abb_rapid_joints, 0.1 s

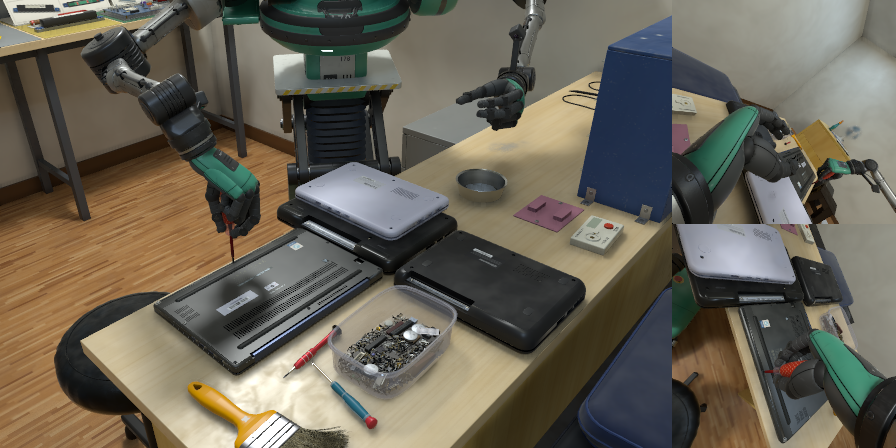R joints 58 50 -51 89 84 -76 -53, 531 -228 88, 3 -19 -98, 19 96 -18, 9, tips 15 33 124, 24 58 125, 6 56 125, -10 43 56, -22 42 51. L joints -66 59 31 137 41 22 95, 362 212 207, 37 -93 -2, -93 -36 -3, 42, tips 15 -18 124, 23 -75 126, 6 -75 125, -10 -40 66, -21 -39 60. Torso joints 229. Base. Camera 1373 -137 584, -85 8 -51, 11 99 -2
T_ROB_R: MoveAbsJ [58.3,50.0,-50.6,88.9,83.9,-76.2,-52.7], vmax, fine, tool0;
T_ROB_R: g_MoveTo 9.1;
T_ROB_R: Set_thumb [15.2,33.0,124.2];
T_ROB_R: Set_index [24.0,58.2,125.4];
T_ROB_R: Set_middle [5.8,55.9,124.6];
T_ROB_R: Set_ring [-9.8,43.5,55.8];
T_ROB_R: Set_little [-21.6,42.3,50.5];
T_ROB_L: MoveAbsJ [-66.0,58.7,31.0,137.4,41.1,22.2,94.7], vmax, fine, tool0;
T_ROB_L: g_MoveTo 41.8;
T_ROB_L: Set_thumb [14.5,-18.1,124.5];
T_ROB_L: Set_index [23.2,-74.8,125.6];
T_ROB_L: Set_middle [5.9,-74.9,125.4];
T_ROB_L: Set_ring [-10.2,-40.4,66.1];
T_ROB_L: Set_little [-21.4,-38.8,59.6];
Set_torso [228.7];
Set_base [0.0,0.0,0.0];

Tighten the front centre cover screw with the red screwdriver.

T_ROB_R: MoveAbsJ [56.8,50.8,-50.4,90.1,82.3,-73.6,-47.2], vmax, fine, tool0;
T_ROB_R: g_MoveTo 0.6;
T_ROB_R: Set_thumb [17.6,52.5,117.2];
T_ROB_R: Set_index [21.4,47.4,120.9];
T_ROB_R: Set_middle [5.8,51.8,123.1];
T_ROB_R: Set_ring [-9.9,43.6,55.7];
T_ROB_R: Set_little [-21.2,42.4,50.5];
T_ROB_L: MoveAbsJ [-65.8,58.7,30.9,137.4,41.2,22.0,94.6], vmax, fine, tool0;
T_ROB_L: g_MoveTo 42.0;
T_ROB_L: Set_thumb [14.6,-18.2,124.5];
T_ROB_L: Set_index [23.2,-74.9,125.5];
T_ROB_L: Set_middle [5.9,-75.0,125.4];
T_ROB_L: Set_ring [-10.2,-40.5,65.6];
T_ROB_L: Set_little [-21.1,-38.8,59.6];
